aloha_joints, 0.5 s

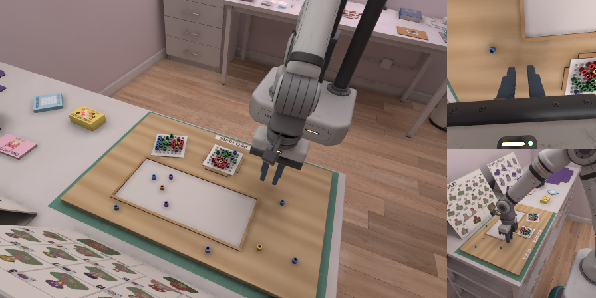R joints -7 22 117 0 41 4, 510 57 56, -1 -1 -100, 7 -100 0, 18. Torso joints 410. Camera 944 99 528, -68 -26 -69, -43 90 8
[-0.127, 0.385, 2.049, -0.007, 0.715, 0.066, 0.16, 0.410]

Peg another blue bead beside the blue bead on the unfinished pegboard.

[-0.215, 0.465, 1.945, 0.001, 0.735, 0.148, 0.16, 0.410]
